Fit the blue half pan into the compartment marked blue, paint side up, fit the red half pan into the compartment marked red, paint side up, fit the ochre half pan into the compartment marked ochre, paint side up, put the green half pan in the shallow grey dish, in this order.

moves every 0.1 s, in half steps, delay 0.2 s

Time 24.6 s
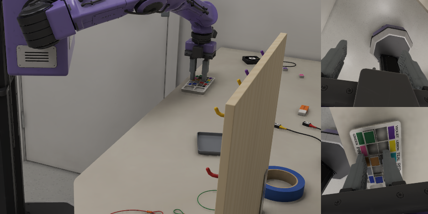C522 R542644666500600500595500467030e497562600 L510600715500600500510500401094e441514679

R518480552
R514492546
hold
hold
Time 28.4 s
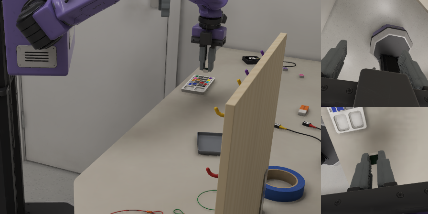C522 R544622622500600501595500467015e491543561 L510600715500600500510500401094e441514679

R497508354
R497514354497500501500
R499518355
R498522357
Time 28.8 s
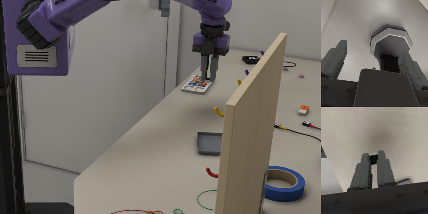C522 R543623599500600501595500467015e484542545 L510600715500600500510500401094e441514679

R498526357
R498528357
R498530357
R497532359e455526443
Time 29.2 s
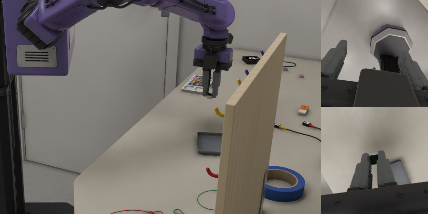C522 R543627576500600500595500468015e476546531 L510600715500600500510500401094e441514679

R497538375e465526455
R497546397e475526467
R497554431
R499554459
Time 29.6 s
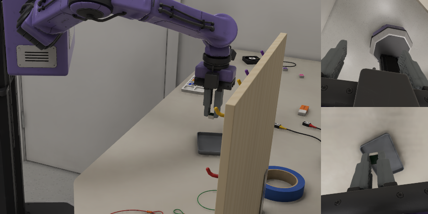C522 R543632555500600500595500467015e470550523 L510600715500600500510500401094e441514679

R499540484
hold
R500506500
hold
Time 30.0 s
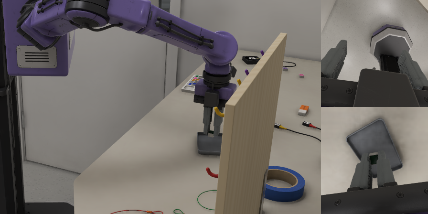C522 R543640550500600500595500467015e470553522 L510600715500600500510500401094e441514679

hold
R500502500
R500506500
R500510500
R500512500
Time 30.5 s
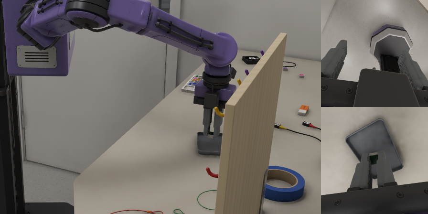C522 R543640550500600500595500467015e470554521 L510600715500600500510500401094e441514679

R500514500
R500514500
R500514500
R500514500
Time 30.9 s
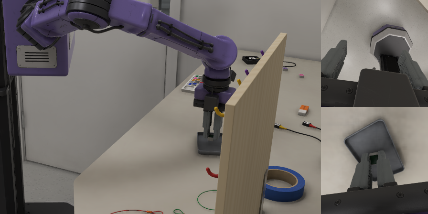C522 R543642550500600500595500467015e471554522 L510600715500600500510500401094e441514679

R500512500
R500510500
R500508500
R500508500
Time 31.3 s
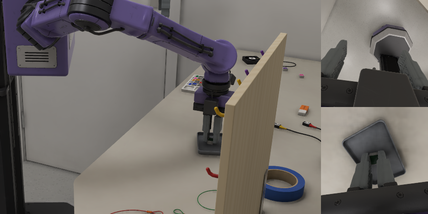C522 R543645550500600500595500467015e472555522 L510600715500600500510500401094e441514679

R500500500
hold
hold
hold
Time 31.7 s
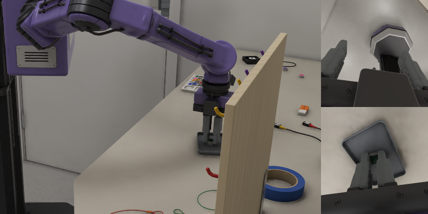C522 R543645550500600500595500467015e472555522 L510600715500600500510500401094e441514679

hold
hold
R500500500500500500515
hold
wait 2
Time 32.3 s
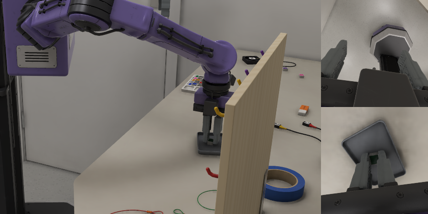C522 R543645550500600500595500467030e472555522 L510600715500600500510500401094e441514679

R500496500
R500484500
R497468501
R494450503
R490436506
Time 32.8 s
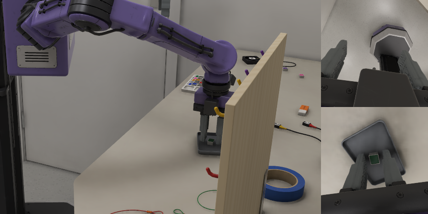C522 R543644550500600500595500467030e471555521 L510600715500600500510500401094e441514679

R486422509
R484416510
R486424509
R489442508
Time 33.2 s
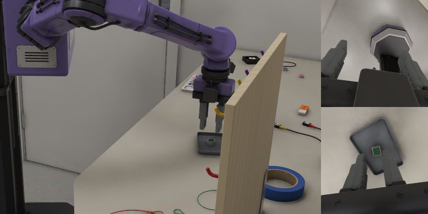C522 R541633551500600500595500467030e467551521 L510600715500600500510500401094e441514679

R494466503
hold
hold
hold
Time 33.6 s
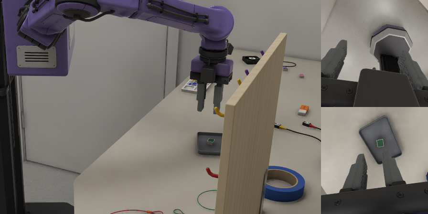C522 R540624552500600500595500467030e464548520 L510600715500600500510500401094e441514679

hold
hold
hold
hold
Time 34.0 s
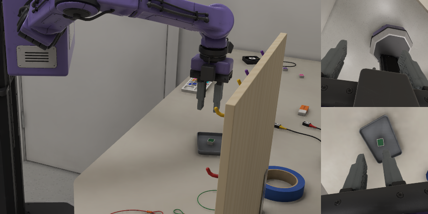C522 R540624552500600500595500467030e464548520 L510600715500600500510500401094e441514679

hold
hold
hold
hold
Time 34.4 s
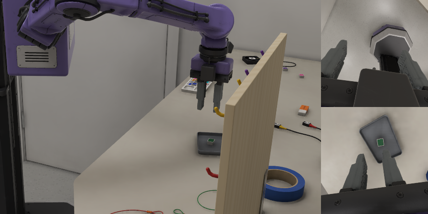C522 R540624552500600500595500467030e464548520 L510600715500600500510500401094e441514679

done
